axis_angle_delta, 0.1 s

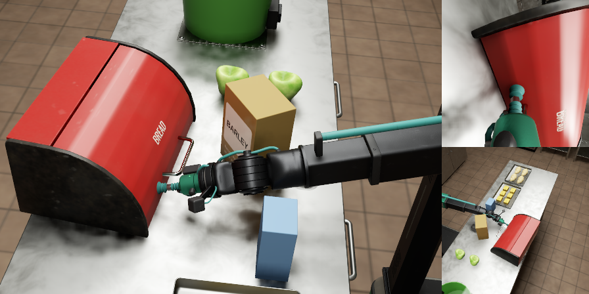R 180 -870 38, -3 -93 -37, -5 -37 93, 0. Camera 1046 -712 911, -76 -3 -65, -9 99 6

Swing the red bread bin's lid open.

position: -0.1 -0.4 1.7; rotation: 1.00 -0.07 0.00 4.3
